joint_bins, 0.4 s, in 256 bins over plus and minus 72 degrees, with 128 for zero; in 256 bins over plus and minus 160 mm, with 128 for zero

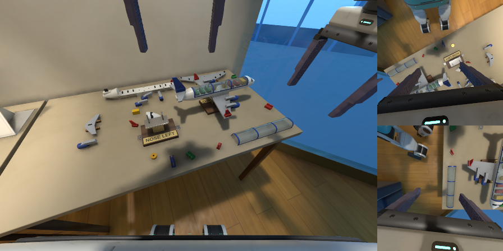R joints 151 50 -136 95 -55 93 -70, 428 -331 279, 0 0 -100, 98 19 0, 128. L joints 141 3 -113 60 142 -103 52, 437 21 393, 0 0 -100, 0 100 0, 128. Torso joints 268. Base. Head 0 49. Camera 145 -1 475, 66 0 -75, 0 -100 0

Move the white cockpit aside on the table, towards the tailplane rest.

129 129 128 129 128 128 129 255 129 129 128 130 128 128 129 255 128 173 132 145 128 128
